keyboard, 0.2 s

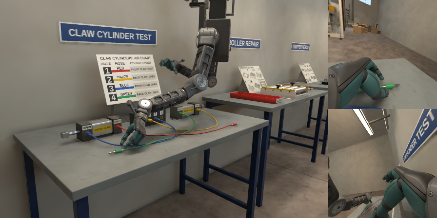R 44 90 1755, 11 41 -90, -72 -60 -36, 96, tips 15 -12 123, 21 106 124, 4 106 125, -13 107 122. L -167 379 1027, -62 69 -39, -53 0 85, 17, tips 15 -25 124, 15 -69 125, 6 -44 74, -10 -40 66. Base. Camera 413, 0 21 98, 100 -1 0

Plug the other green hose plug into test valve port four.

L> a9 f12 s8
